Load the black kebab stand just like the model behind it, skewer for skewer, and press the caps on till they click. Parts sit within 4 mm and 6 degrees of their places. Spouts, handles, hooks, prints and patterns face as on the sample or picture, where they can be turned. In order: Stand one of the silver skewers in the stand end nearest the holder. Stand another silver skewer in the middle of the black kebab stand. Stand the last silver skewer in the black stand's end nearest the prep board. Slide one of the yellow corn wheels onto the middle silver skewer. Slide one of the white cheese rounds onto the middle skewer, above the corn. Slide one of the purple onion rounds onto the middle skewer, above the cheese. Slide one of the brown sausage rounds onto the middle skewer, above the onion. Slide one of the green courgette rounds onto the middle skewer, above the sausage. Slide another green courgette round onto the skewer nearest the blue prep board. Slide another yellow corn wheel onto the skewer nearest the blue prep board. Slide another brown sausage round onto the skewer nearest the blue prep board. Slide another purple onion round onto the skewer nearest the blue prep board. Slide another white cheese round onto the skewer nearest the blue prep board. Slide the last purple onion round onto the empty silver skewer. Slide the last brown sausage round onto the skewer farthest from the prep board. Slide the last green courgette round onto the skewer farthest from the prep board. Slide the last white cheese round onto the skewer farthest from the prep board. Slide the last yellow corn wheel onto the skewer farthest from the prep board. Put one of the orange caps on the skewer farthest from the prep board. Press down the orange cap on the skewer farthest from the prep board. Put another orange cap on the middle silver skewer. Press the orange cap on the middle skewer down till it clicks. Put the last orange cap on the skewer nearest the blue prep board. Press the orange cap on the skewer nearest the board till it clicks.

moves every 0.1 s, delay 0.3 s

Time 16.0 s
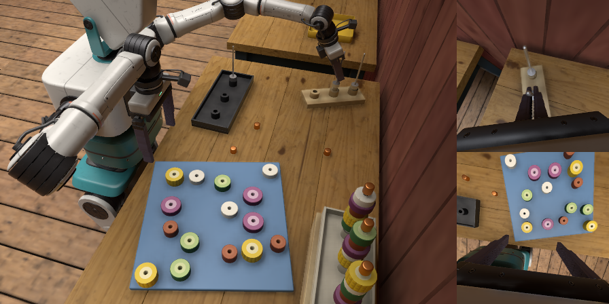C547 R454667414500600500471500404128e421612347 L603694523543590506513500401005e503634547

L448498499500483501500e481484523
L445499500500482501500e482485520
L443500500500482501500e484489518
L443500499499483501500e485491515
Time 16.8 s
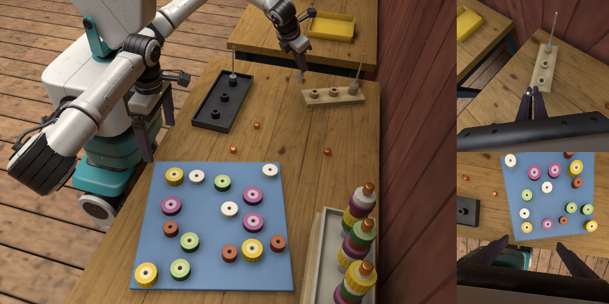C547 R454667414500600500471500404128e421612347 L564685522539589522551499414005e489621565

L442499498500483502500e492490502
L442499499500482501500e493489500
L442500499500482501500e494490499
L443500498500483501500e495490497
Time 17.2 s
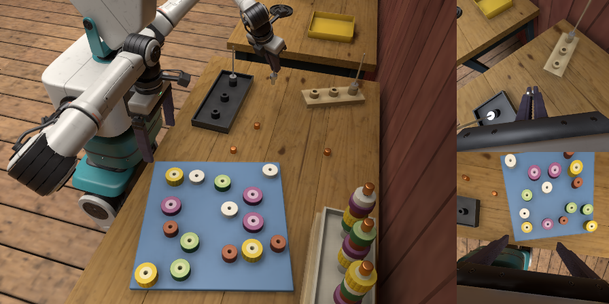C547 R454667414500600500471500404128e421612347 L539684522532590531571499430005e485618568

L451500498500482501500e497490495
L460501499500482501500e499491493
L466504498499488501500e498493496
L470506498500494501500e498495498
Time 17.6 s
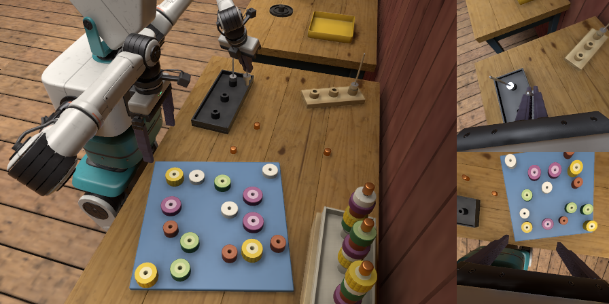C547 R454667414500600500471500404128e421612347 L514684522523590538587499450005e482614568

L479508499e500498498
L490508499e502501500
L497506499e502501500
L500504499e502501501
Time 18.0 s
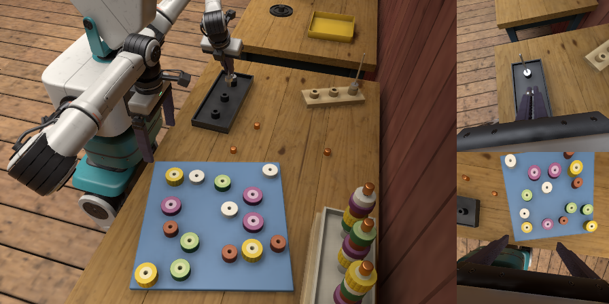C547 R454667414500600500471500404128e421612347 L499685521516590542594499466005e481611566

L500502500
hold
hold
hold
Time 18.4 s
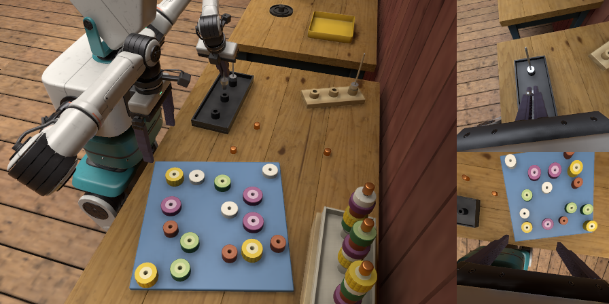C547 R454667414500600500471500404128e421612347 L496688521515590542594500467005e481611566

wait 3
L500507499
L500514498
L500514499
L500511500
L500509500499500500500
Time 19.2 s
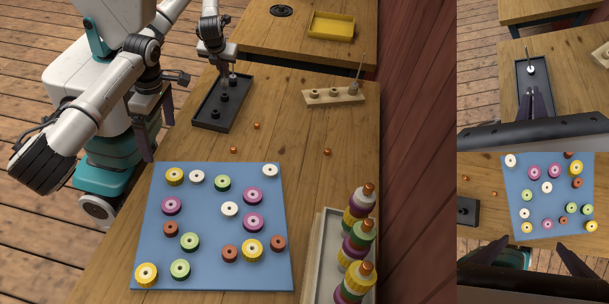C547 R454667414500600500471500404128e421612347 L496689521515590542594500467005e482612566

L500508499
hold
hold
hold
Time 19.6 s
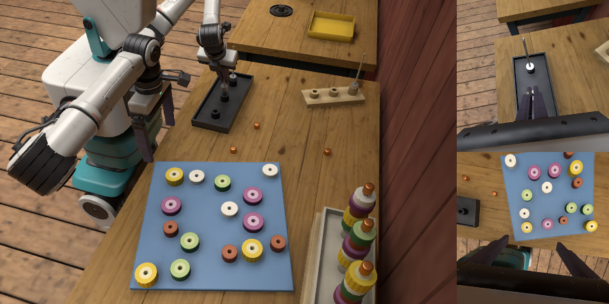C547 R454667414500600500471500404128e421612347 L496694521515590542594500467005e484613565

hold
L500505500e500499499
L500509500
L500510500
L500509500500500500523
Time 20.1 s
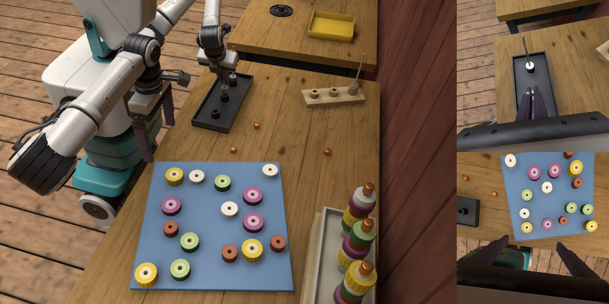C547 R454667414500600500471500404128e421612347 L496696521515590542594500467005e485614564

L499506500
hold
hold
L500499498
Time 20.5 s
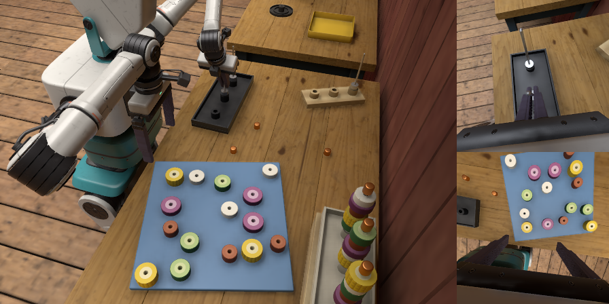C547 R454667414500600500471500404128e421612347 L496700521515590542594500467005e486615563

L497496489
L495492480500501500504
L505488476500503500500
L519487478501505499500
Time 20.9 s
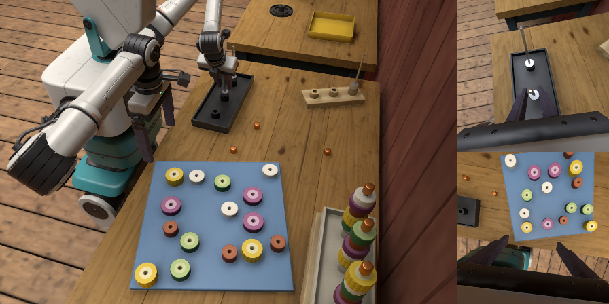C547 R454667414500600500471500404128e421612347 L496700520515590542594500467028e486615563

L532490489502510498500e502496491
L543494500502515497500e499502504
L551495507502517497500e498507512
L556495509503517497500
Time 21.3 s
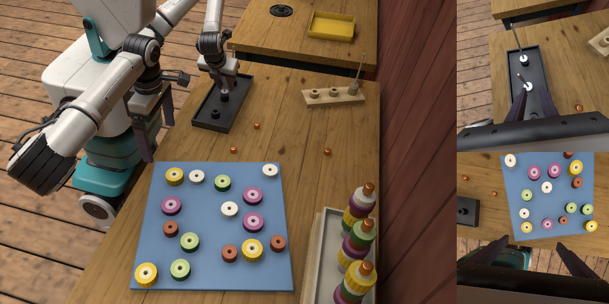C547 R454667413500600500471500404128e421612347 L497697512516590541593499464032e489611554

L558495508503517496500
L558496508503517496500
L558495508503517496500
L558495508502517496500e502516512
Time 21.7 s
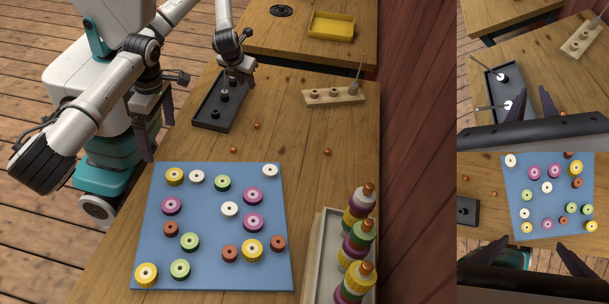C547 R454667414500600500471500404128e421612347 L520693513530587539582498442032e489613557

L558495508502517496500e502517512
L558495508502517495500e502513508
L557495507503517495500
L557495507503517496500
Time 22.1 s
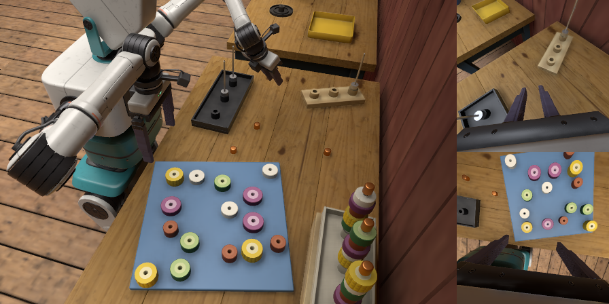C547 R454666414500600500471500404128e421612347 L545691516543584533565497424032e490619562

L557496506503517496500
L555496506502518496500
L547497504502518495500
L540498504502517495500
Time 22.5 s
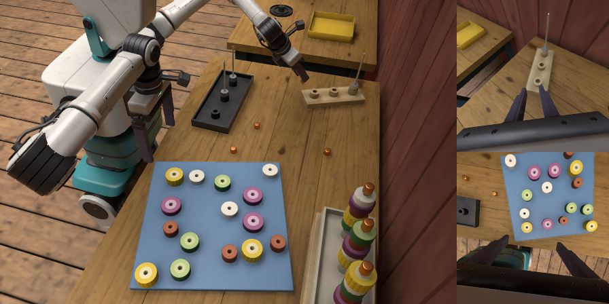C547 R454667414500600500471500404128e421612347 L570689519554580524544498410032e491623564

L541501504502512497500
L545504505501506498500
L542508504
L536511505
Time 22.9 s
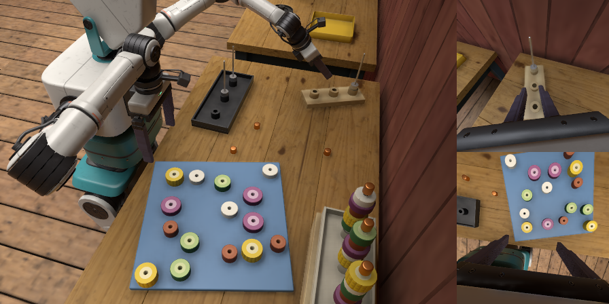C547 R454667414500600500471500404128e421612347 L591688522563577512519499402032e493628564

L525509503
L514506501
L507503500
L504502501
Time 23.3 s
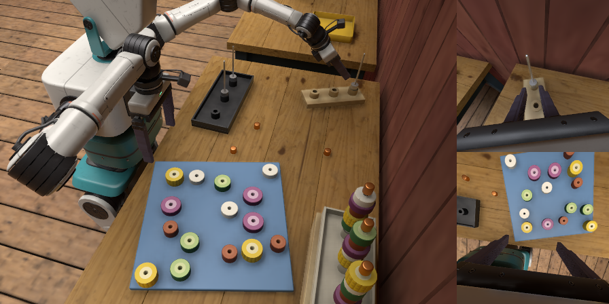C547 R454667413500600500471500404128e421612347 L608691524565576509514500401032e500633555

hold
hold
hold
L506502500
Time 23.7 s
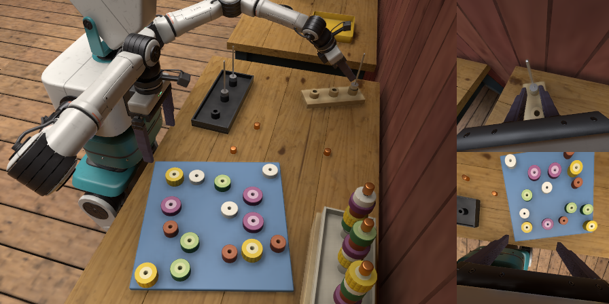C547 R454667414500600500471500404128e421612347 L613693525565575509514500401032e502635552

L512506501
L518510501
L522511502
L519509502
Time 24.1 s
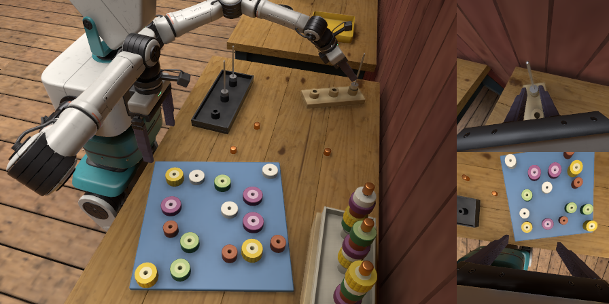C547 R454667414500600500471500404128e421612347 L614693525565575509514500401032e502636551

L513506502500500500500
L506503501
hold
hold
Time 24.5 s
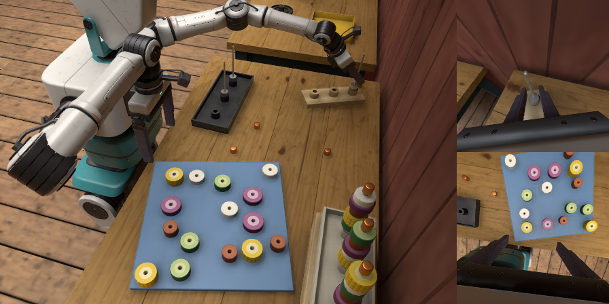C547 R454667413500600500471500404128e421612347 L623698526565575509514500401032e506642541

L500499500500500500468
hold
L500500500
hold
hold
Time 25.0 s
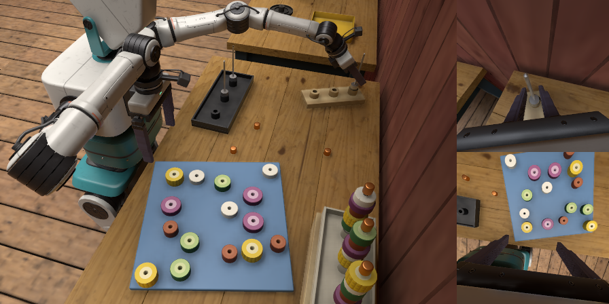C547 R454667414500600500471500404128e421612347 L623699526565575509514500401032e507643539

hold
L500498500
L500489500
L498477499
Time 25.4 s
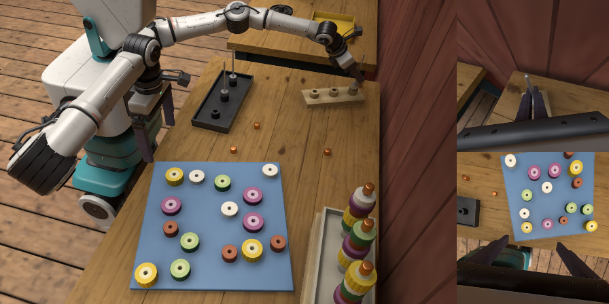C547 R454667414500600500471500404128e421612347 L623698526565575509514500401005e507643539

L487470497500499500500
L474470495500497500500e487469525
L461480493500494500500
L452493491500492500500
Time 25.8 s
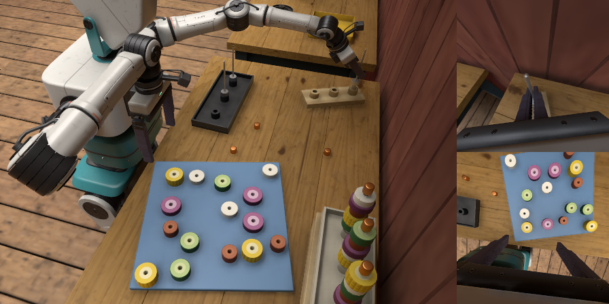C547 R454667414500600500471500404128e421612347 L623692525565575509514500401005e507641539

L447500490500491501500
L446500489500491501500e486492523
L445500489500491501500
L446500489500491501500
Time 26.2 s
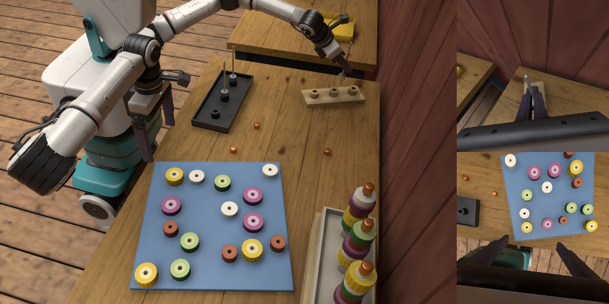C547 R454667414500600500471500404128e421612347 L608685522565575514521500402005e500629551

L446500489500491501500
L445501488500491501500
L445500489500491501500
L445500489500491501500e496489497
